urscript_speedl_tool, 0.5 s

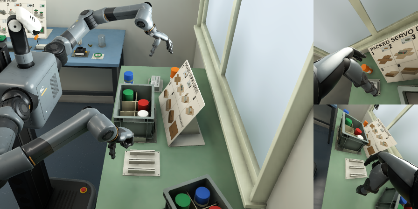R -107 835 789, 0 100 0, 56 0 83, 49, tips 17 2 123, 28 90 125, 6 44 75, -13 40 66. L 55 720 1401, 0 100 1, -90 0 -43, 96, tips 17 13 122, 29 -106 123, 6 -107 125, -18 -107 121. Base. Camera 1894, 3 61 79, 100 -4 0

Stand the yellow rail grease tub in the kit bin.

speedl(in_tool([-0.135, -0.192, 0.033, 0.01, 0.00, -0.09]), a=5) # right
rq_move(126) # right
set_thumb([0.000, 0.000, 0.000]) # right
set_index([0.000, 0.000, 0.000]) # right
set_middle([0.000, 0.000, 0.000]) # right
set_ring([0.000, 0.000, 0.000]) # right
speedl(in_tool([0.000, 0.000, 0.000, 0.00, 0.00, 0.00]), a=5) # left
rq_move(0) # left
set_thumb([0.000, 0.000, 0.000]) # left
set_index([0.000, 0.000, 0.000]) # left
set_middle([0.000, 0.000, 0.000]) # left
set_ring([0.000, 0.000, 0.000]) # left
set_base([0.000, 0.000, 0.000])
